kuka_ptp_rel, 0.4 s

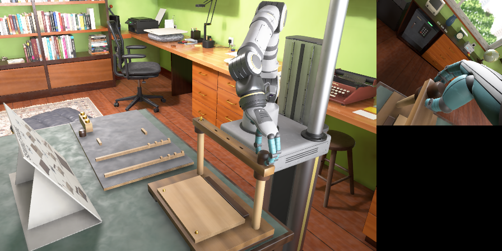R joints -53 10 -15 103 37 45 -63, 357 343 247, 0 -2 -100, 17 98 -2, 35, tips 12 16 104, 20 63 105, 6 64 105. Torso joints 592. Base. Camera 828 815 620, -44 -79 -42, -87 49 0

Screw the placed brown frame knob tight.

PTP_REL {A1 5.52, A2 19.20, A3 3.63, A4 -27.78, A5 -2.78, A6 34.14, A7 -31.22}
